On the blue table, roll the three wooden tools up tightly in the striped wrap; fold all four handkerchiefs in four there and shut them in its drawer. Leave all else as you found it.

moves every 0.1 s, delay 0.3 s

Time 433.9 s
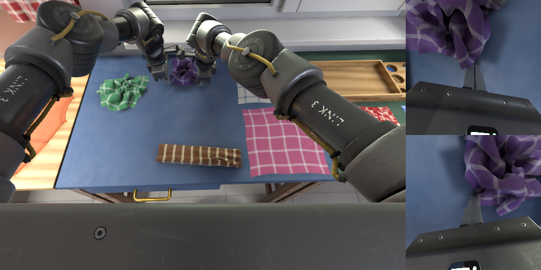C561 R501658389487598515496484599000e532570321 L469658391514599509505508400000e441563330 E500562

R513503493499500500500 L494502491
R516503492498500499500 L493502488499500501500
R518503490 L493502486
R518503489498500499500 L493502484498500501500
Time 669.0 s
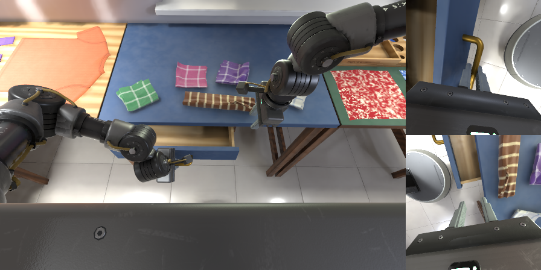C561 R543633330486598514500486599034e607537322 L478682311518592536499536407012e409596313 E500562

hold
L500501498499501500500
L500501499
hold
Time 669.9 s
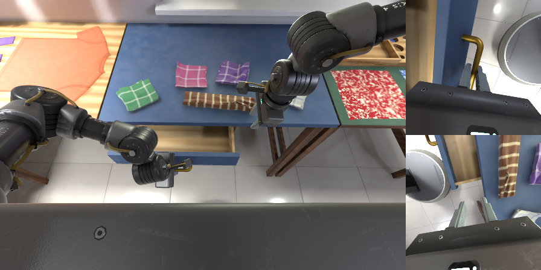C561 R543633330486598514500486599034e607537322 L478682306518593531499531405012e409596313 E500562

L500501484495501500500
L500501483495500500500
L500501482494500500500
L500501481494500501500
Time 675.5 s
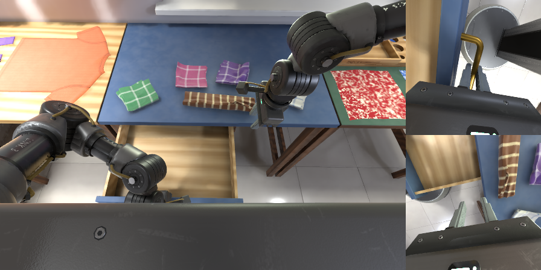C561 R543633330486598514500486599034e607537322 L477682264517598494499494400012e418606309 E500562

L501500490498500500500
L501500491
L501501493498501500500e503500501
hold
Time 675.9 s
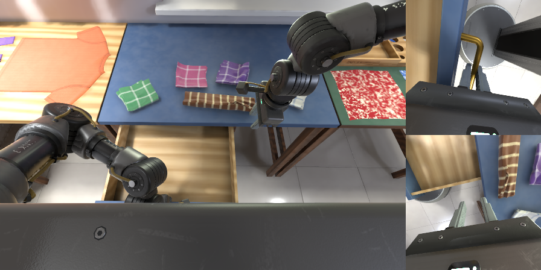C561 R543633330486598514500486599034e607537322 L477682261517598491499491400012e419607308 E500562

hold
hold
L501500499500500500510
L501499499500500500516
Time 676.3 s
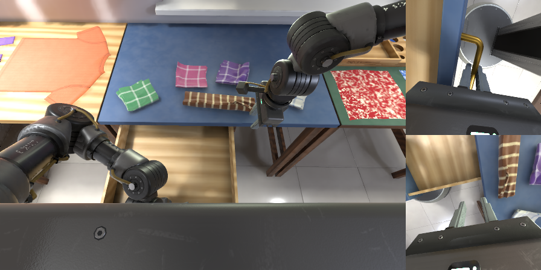C561 R543633330486598514500486599034e607537322 L477682258517598490499490401012e420607309 E500562

hold
L501497500500501500503
L500494501
L500491501
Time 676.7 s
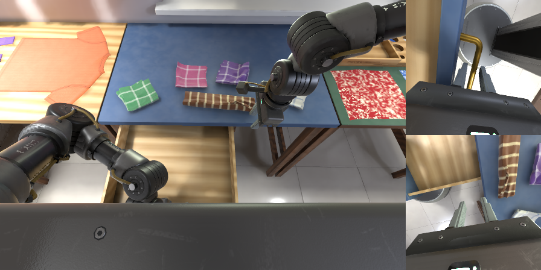C561 R543633330486598514500486599034e607537322 L478682258517598489499489401028e421607309 E500562

L500494501
hold
hold
R500499500 L500499500
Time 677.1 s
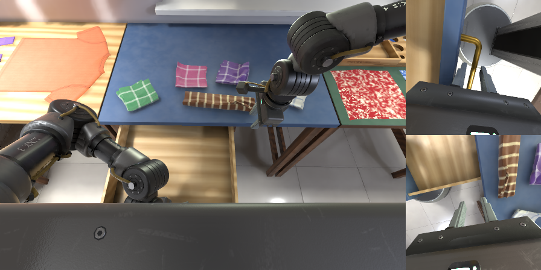C561 R543633330486598514500486599034e607537322 L478680258517598489498489401030e422606310 E500562

R500495500e500495500 L500495500e499495500
R500487500e500487500 L500487500e499487499
R500478500e500479500 L500478500e499479500
R500473499e500474500 L500472500e503474502
R500471499e500472499 L500471500e505473503
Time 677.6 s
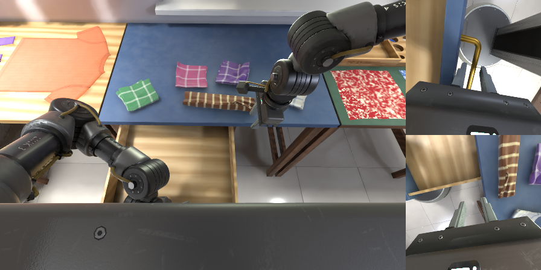C561 R543632330486598514500486599034e607537322 L478679258517598489498489401030e423605311 E500562

R500474500e500474500 L500474500e503475503
R500478500e500478500 L500478499e501478500
R500481500e500481501 L500481499e498480498
R500486500e499485501 L500486499e494484495
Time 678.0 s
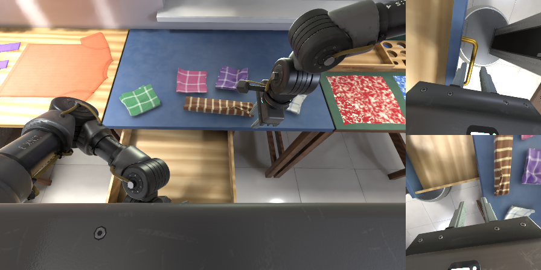C561 R543631330486598514500486599034e607536322 L478678259517598489498489401030e424605312 E500562

Le495492496
hold
R500500500
hold
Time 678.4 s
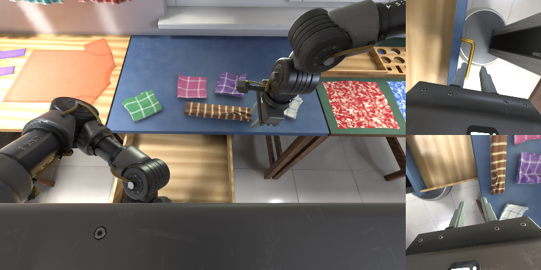C561 R543632330486598514500486599034e607537322 L478679258517598489498489401030e423605311 E500562

hold
L497497508501503501500
L494495517502507502500
L491492524503510503500
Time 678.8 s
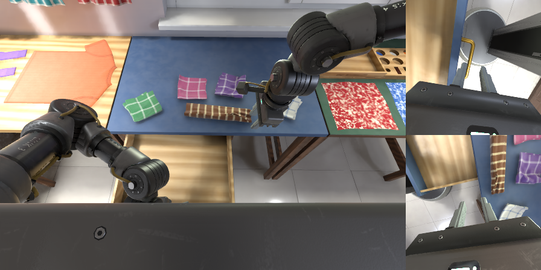C561 R543633330486598514500486599034e607537322 L478680258517598489498489401030e423606310 E500562

L490492526503511503500
L490491529504513504500e502473517
L489491530504514504503e506466520
L489490530504517503500e502465519
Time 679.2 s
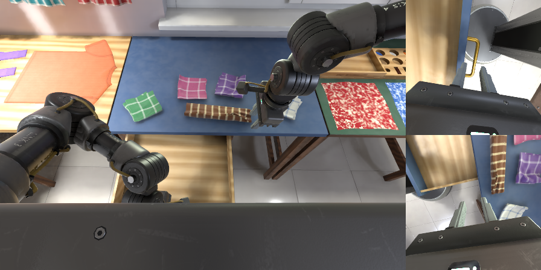C561 R543633330486598514500486599034e607537322 L476678264514599490491491401030e422602313 E500562

L489490530503519502500
L490490529502520501500
L491490528502520501500
L491490526502520501500
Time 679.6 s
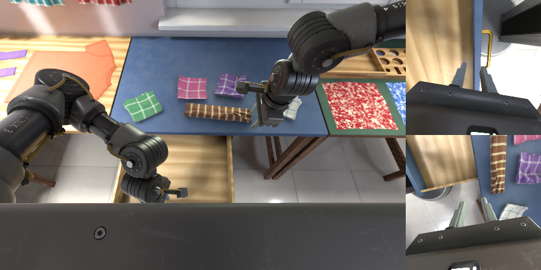C561 R543633330486598514500486599034e607537322 L471674275508599493472496404033e423590320 E500562

L492490525502520501500
L492491525502520501500
L492492525502520501500
L492492525502520500500
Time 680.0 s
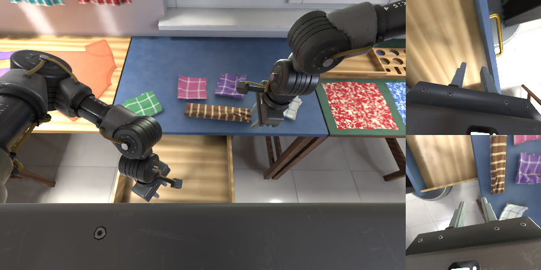C561 R543632330486598514500486599034e607537322 L468670287504600495447498415033e417581323 E500562

L492493524502520500503
L492493524502521501500
L492494524503521501500
L493494525502520501500
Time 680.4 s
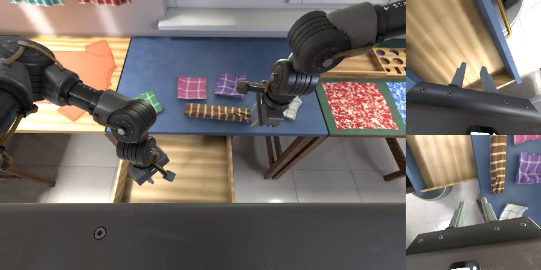C561 R543632330486598514500486599034e607537322 L464667296502600496426499433033e412574324 E500562

L493495525502520500500e492486500
L493496525502520500500e493487500
L492497524501520500500e493489499
L493497524501520501503e494490500
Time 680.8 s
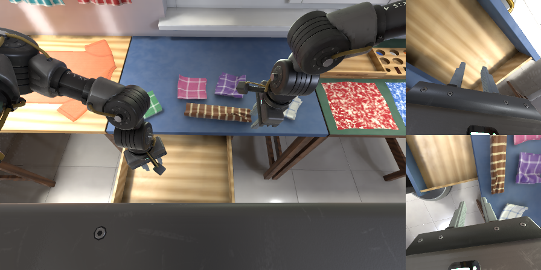C561 R543632330486598514500486599034e607537322 L461665306501600499410500457036e409569324 E500562

L493497525501521501500e495490500
L494497524501521500500e497490500
L494497524500520500500e497490500
L494497524500520500500
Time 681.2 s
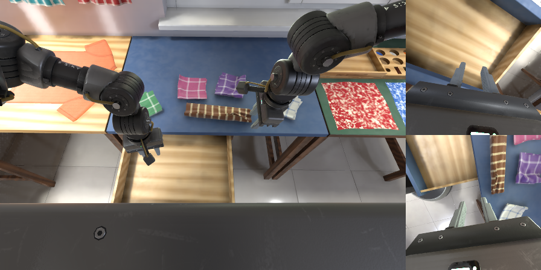C561 R543632330486598514500486599034e607537322 L459663316500600500401500483039e406564324 E500562

L494497525501520500500
L494498524501520500500
L494498523501520501503
L494498524501521501500
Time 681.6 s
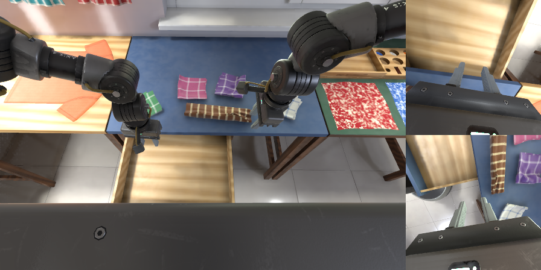C561 R543633330486598514500486599034e607537322 L456662326500600501401500512039e405561324 E500562

L495498525501521500500
L494498525501520500500
L493498525501520500500
L493499527501520500500
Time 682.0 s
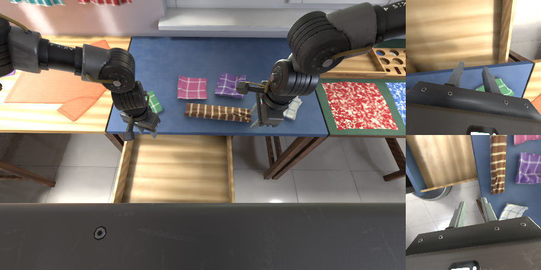C561 R543633330486598514500486599034e607537322 L454662335499600502408499539042e405558324 E500562

L493500527501520500500
L493503527502518500503
L493506525502516499500
L492511524502514498500
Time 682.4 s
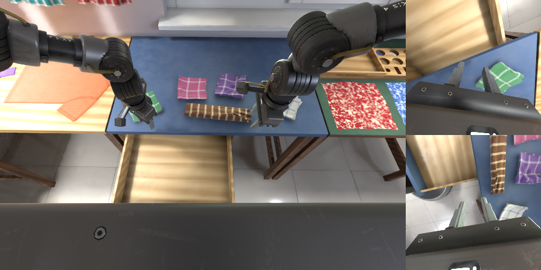C561 R543633330486598514500486599034e607537322 L451661346500600503422498563042e405556325 E500562

L492514522503513498500
L493517521503512498500e501515499
L494516519502510499500e501517498
L495514515501508499500e503514499
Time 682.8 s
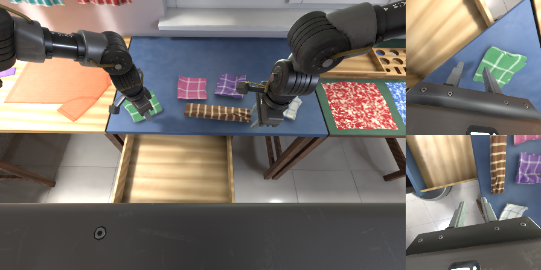C561 R543633330486598514500486599034e607537322 L448663356502600505439498579045e407556325 E500562

L497511511502506499500
L498506506
L499503502501501500500
hold
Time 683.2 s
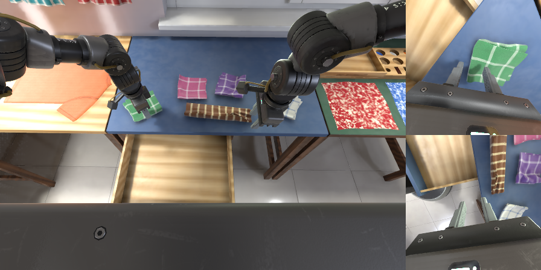C561 R543632330486598514500486599034e607537322 L446669363505600506451497587045e408562325 E500562

hold
hold
L500503500
L500508500
L500511499
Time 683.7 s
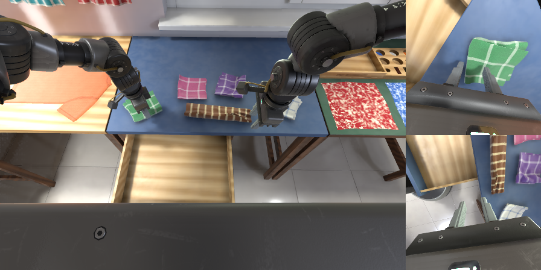C561 R543633330486598514500486599034e607537322 L445671365506600508453496588045e408563325 E500562

L500511499
L500509500
L500508500
L500506500
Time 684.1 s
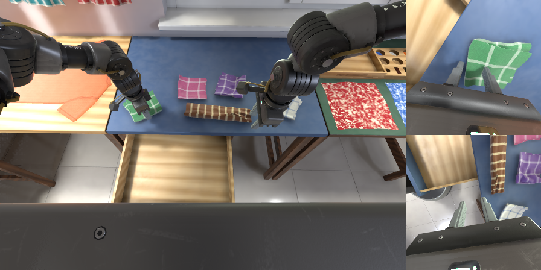C561 R543633330486598514500486599034e607537322 L445675365506600508453496588045e409565325 E500562

L500505500500500500495
hold
L499502501500500500493
L499502502500500500496
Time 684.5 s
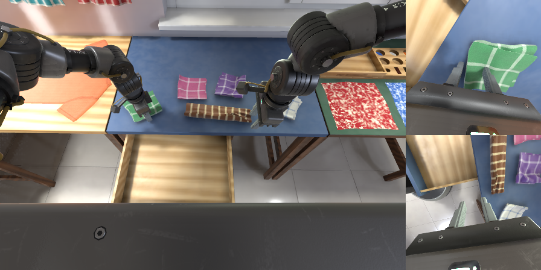C561 R543633330486598514500486599034e607537322 L445677365506600508453496588045e410568325 E500562

L498502502500500500493
L499502502
L499502502500500500496
L499502502
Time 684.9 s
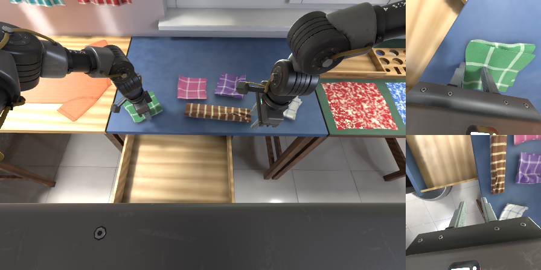C561 R543633330486598514500486599034e607537322 L445677366505600508453496588032e410568325 E500562

L499502501499500500495
L498502502
L498502502500500499496
hold
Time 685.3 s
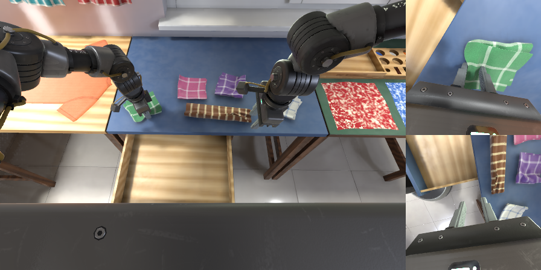C561 R543633330486598514500486599034e607537322 L445677367505600508453495588024e411568325 E500562

L499502501500500500496
L499502502
L499502502499500500495
L498502502
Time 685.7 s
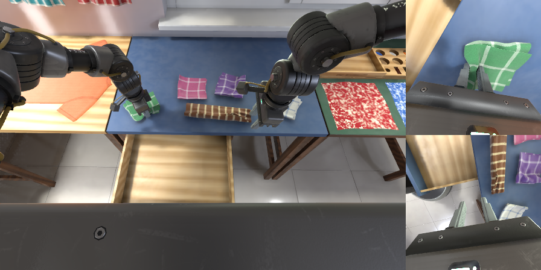C561 R543633330486598514500486599034e607537322 L444677367506600508453496588016e411568325 E500562

L499502502500500500496
L498502502
L499502502500500500497
L499502502
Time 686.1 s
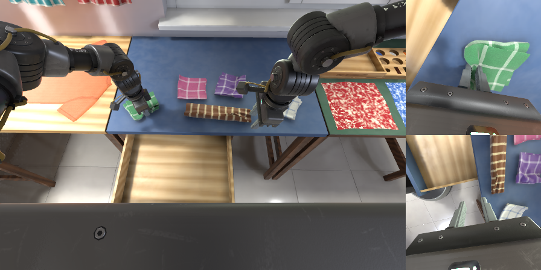C561 R543633330486598514500486599034e607537322 L444677368505600507453496588008e411568325 E500562

hold
hold
L500502500500500499497
hold
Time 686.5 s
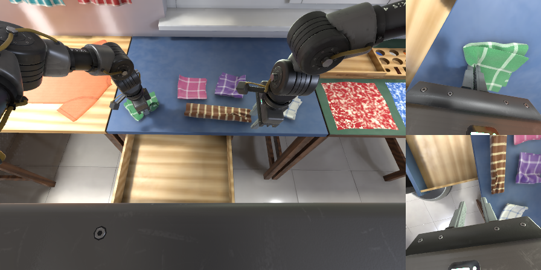C561 R543633330486598514500486599034e607537322 L444677369505600507453496588004e412568325 E500562

hold
L499499501500501500504
L499495501
L499491501500500500500
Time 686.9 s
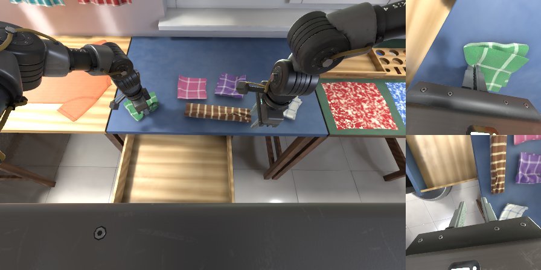C561 R543633330486598514500486599034e607537322 L444677369506600507453496588003e411568325 E500562

L500489501
L500487501
L499485501
L498482502
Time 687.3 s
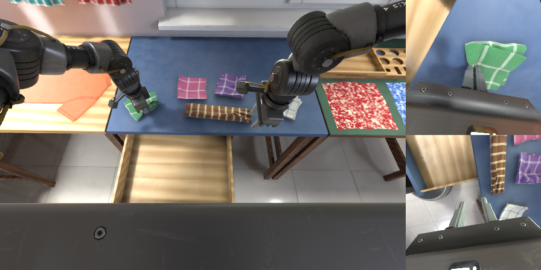C561 R543633330486598514500486599034e607537322 L444675369506600507454496588003e411567325 E500562

L498480503
L498477504
L498476505
L498478505
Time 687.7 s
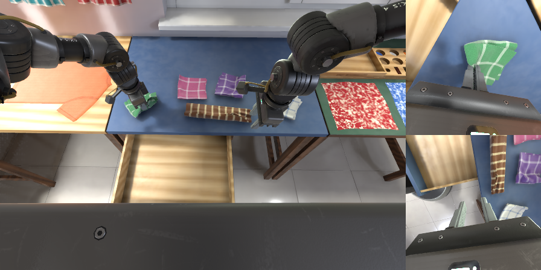C561 R543633330486598514500486599034e607537322 L443669369506600507453496588003e409563325 E500562

L498483503
L499490502
hold
hold
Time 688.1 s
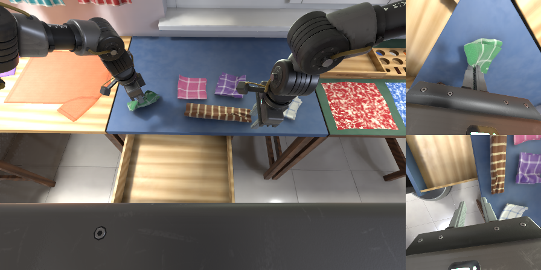C561 R543633330486598514500486599034e607537322 L442660371506600507453496588003e407556325 E500562

L500500500
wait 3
L499490498500499500500
L498480496500497500500
L497472494500495500500
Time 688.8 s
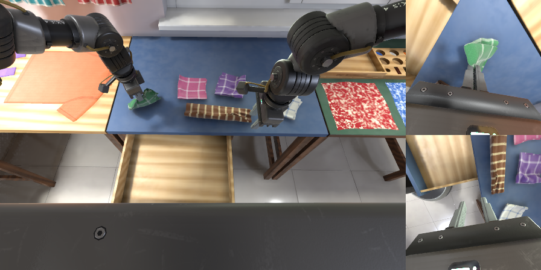C561 R543633330486598514500486599034e607537322 L442658372506600507453496588003e407555325 E500562

L497472492500495500500
L497474491500494500500
L497481489500493500500
L496489484499491500500
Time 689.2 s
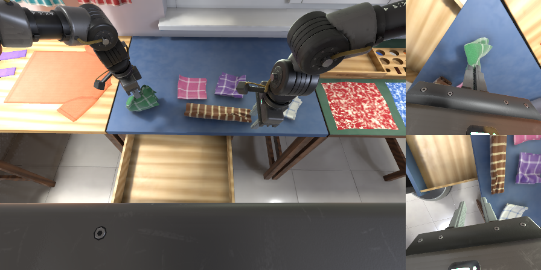C561 R543633330486598514500486599034e607537322 L441651370505600508449496586003e404550324 E500562

L495495479499489500500
L494498471500486500500e483497491
L494499464500484500500e479496489
L494499458500482500500
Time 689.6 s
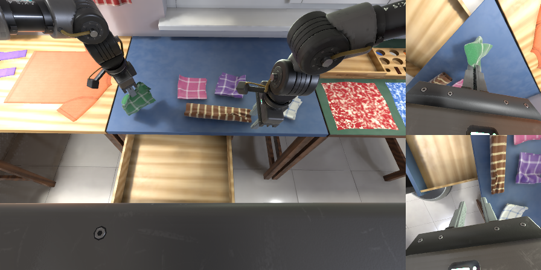C561 R543633330486598514500486599034e607537322 L440644365505600508441496580003e399545322 E500562

L494499456499482500500
L494500455499482500500
L495500457499482500500
R500500500 L495501458500483500500
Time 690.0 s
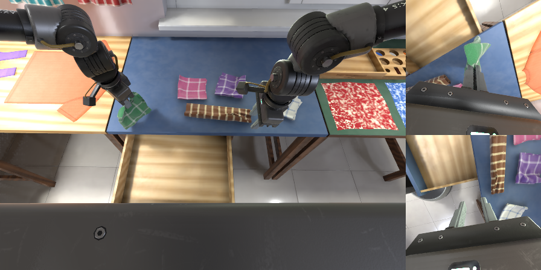C561 R543633330486598514500486599034e607537322 L438644350503600510424496565003e391544318 E500562

L495503460500484500500
L495506460500485500500e493504495
L496509460499485500500
L496511461499485500500
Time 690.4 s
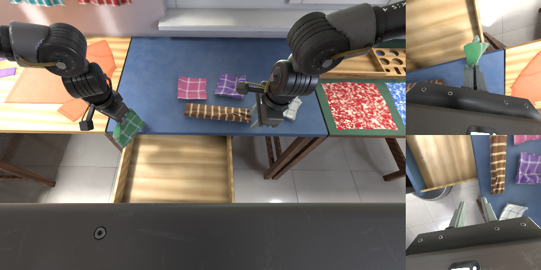C561 R543633330486598514500486599034e607537322 L435644333500600510411496545003e384546314 E500562

L496512462499486500500
L496514463500487500500
L496515465500489500500
L497517468500490500500
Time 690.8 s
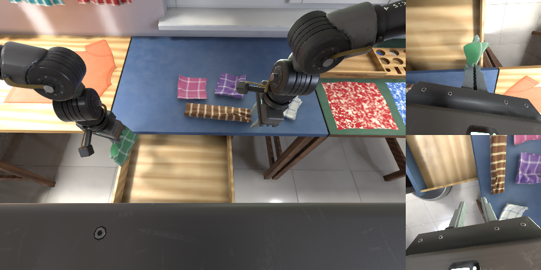C561 R543632330486598514500486599034e607537322 L434647318499600509403496526003e381548312 E500562

L497520469499491500500
L497524470499492500500
L497525473500492500500e505525499
L498522477500494500500
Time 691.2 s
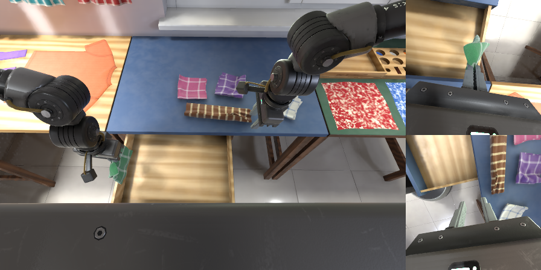C561 R543632330486598514500486599034e607537322 L432653304497600509401496511003e381555312 E500562

L498518482500495500500
L499511490
hold
L500500500
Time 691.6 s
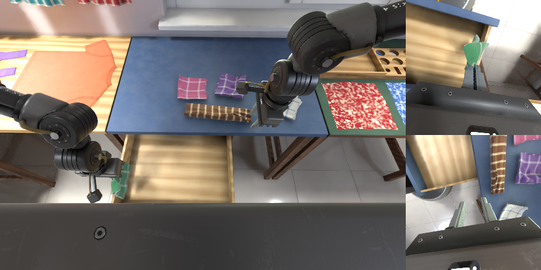C561 R543633330486598514500486599034e607537322 L431663294496600508400496501003e383565311 E500562

hold
hold
hold
hold
